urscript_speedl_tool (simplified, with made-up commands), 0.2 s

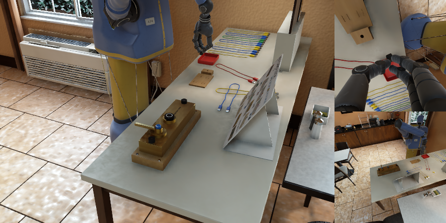R 193 702 1828, 0 97 23, -70 -16 70, 0, tips 0 -10 176, 15 12 179, -15 7 177. Base. Camera 816, -1 52 85, 100 1 0

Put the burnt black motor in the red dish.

speedl(in_tool([0.000, -0.002, 0.001, 0.00, 0.00, 0.00]), a=5)
rq_move(255)
set_thumb([0.000, 0.000, 0.000])
set_index([0.000, 0.000, 0.000])
set_middle([0.000, 0.000, 0.000])
set_base([-0.056, 0.177, 0.00])
